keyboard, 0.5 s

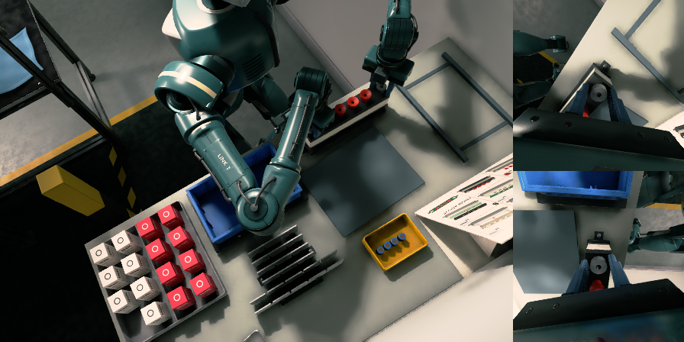R 29 919 482, -1 100 0, -72 0 70, 36. L 223 917 591, 0 100 0, 82 0 -57, 35. Base. Camera 1028, -12 92 37, 99 13 0

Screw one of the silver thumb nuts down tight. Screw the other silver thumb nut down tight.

R> e7 x36 L> e7 x35
